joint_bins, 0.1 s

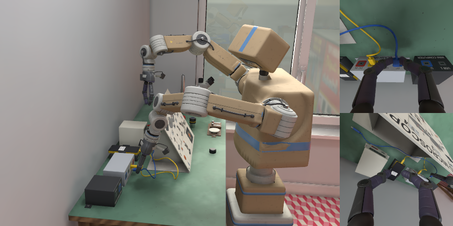R joints 134 12 -144 58 -62 64 23, 511 -249 250, 1 20 -98, -41 90 17, 23, tips 0 -20 146, 0 19 147. L joints 109 6 -117 79 -58 3 68, 530 98 73, 33 -8 -94, 14 99 -4, 8, tips 0 13 145, 0 -12 146. Torso joints 400. Base. Camera 413 1457 785, 0 -95 -33, -100 0 1

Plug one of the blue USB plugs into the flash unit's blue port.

127 131 134 130 120 119 120 46 128 128 128 128 128 128 125 127 127 127 128 127 128 0 128 128 128 128 128 128 129 128 128 128
